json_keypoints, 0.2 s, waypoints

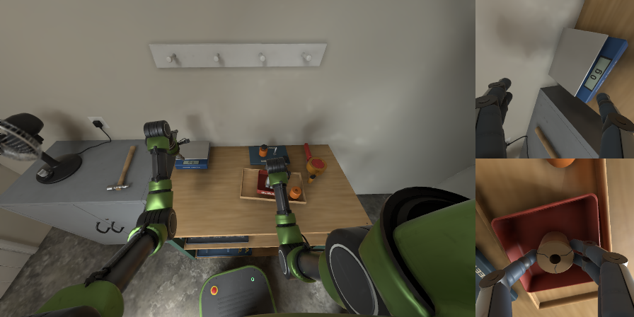R 538 -305 50, 0 0 -100, -87 50 0, 46, tips 0 -32 145, 12 31 147, -12 30 146. L 762 158 217, 74 -6 -67, -67 -11 -74, 126, tips 0 75 145, 12 -74 147, -12 -74 147. Base. Camera 110 -17 819, 63 -14 -77, -22 -98 0
{"right": {"points": [538.1, -305.0, 170.0, 566.7, -321.6, 50.0, 509.5, -288.5, 50.0], "thumb": [0.0, -32.5, 144.7], "index": [11.5, 31.2, 146.7], "middle": [-11.5, 30.3, 146.3]}, "left": {"points": [673.0, 165.1, 297.4, 713.2, 150.6, 163.6, 811.0, 165.9, 271.0], "thumb": [0.0, 75.2, 145.4], "index": [11.5, -74.1, 146.5], "middle": [-11.5, -74.1, 146.5]}, "base": [0.0, 0.0, 0.000]}

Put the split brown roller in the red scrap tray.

{"right": {"points": [537.9, -305.5, 184.2, 569.8, -324.0, 64.3, 506.2, -287.2, 64.2], "thumb": [0.0, -37.4, 144.7], "index": [11.5, 37.7, 146.7], "middle": [-11.5, 36.8, 146.2]}, "left": {"points": [673.0, 164.9, 297.5, 713.3, 150.4, 163.7, 811.0, 165.8, 271.2]}}
